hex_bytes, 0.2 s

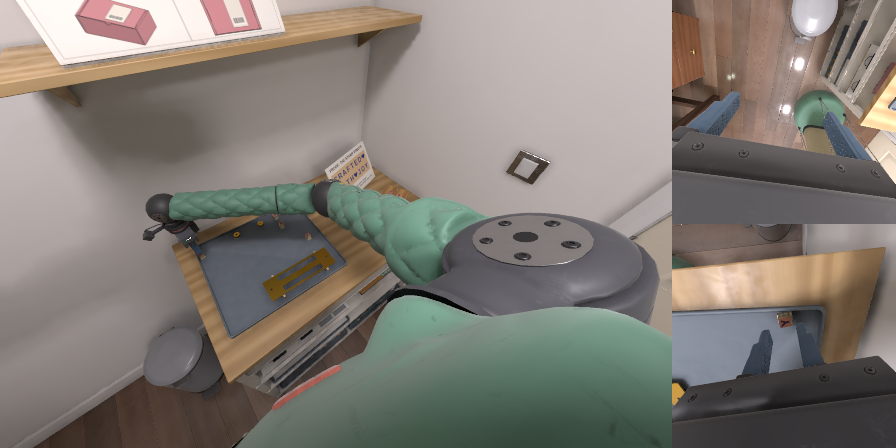R -510 712 487, 0 100 0, -73 0 69, 33. L -677 499 -29, 0 100 0, 78 0 62, 110. Base. Head -38 49. Camera 782, 1 76 65, 100 -1 0

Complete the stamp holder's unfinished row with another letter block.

81780B83D800800800B3A7FA80B7F8800800800000800800800800800
